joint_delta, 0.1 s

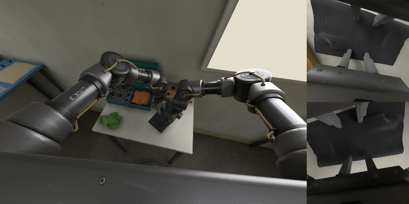R joints 76 13 -111 93 -63 -16 115, 470 -90 15, 5 6 -100, 80 -60 0, 36. L joints 82 -8 -127 62 -49 16 40, 527 -15 15, -9 -12 -99, -80 60 0, 38. Torso joints 828. Base. Head 5 55. Camera 120 6 693, 57 5 -82, 9 -100 0

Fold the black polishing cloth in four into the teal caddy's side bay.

R499500500496502501497501 L497498498493501503497497 B500500500 E500500
